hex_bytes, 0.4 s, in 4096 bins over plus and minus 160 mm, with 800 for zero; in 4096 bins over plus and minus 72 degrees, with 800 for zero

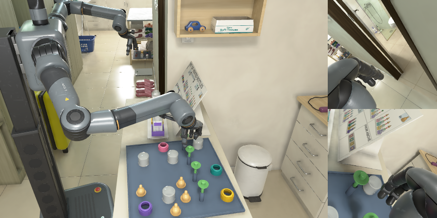R 108 649 843, 0 100 0, 54 0 84, 55, tips 17 11 124, 27 82 125, 6 82 125, -13 40 67. L -214 509 1632, 0 100 0, -35 0 -94, 96, tips 17 13 122, 29 -106 123, 6 -107 125, -18 -107 121. Camera 1627, 0 51 86, 100 0 0

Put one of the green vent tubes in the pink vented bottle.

7CC7F181F7FF7FF8086E4800800800800800800800800800800800800800800800800800800000800800800800800800800800800800800800
